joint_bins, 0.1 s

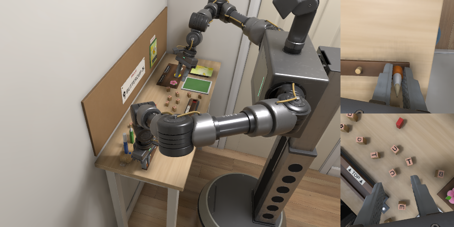R joints 98 46 -93 127 -70 -5 -59, 482 -202 153, 24 29 -93, 77 -63 0, 40. L joints 95 33 -116 93 -67 3 133, 543 282 20, 0 0 -100, 28 96 0, 15. Torso joints 746. Base. Camera 333 948 923, 12 -74 -66, -98 -19 3

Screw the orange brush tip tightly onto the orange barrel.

128 128 128 128 128 128 128 93 131 129 129 130 126 129 129 21 128 128 128 128
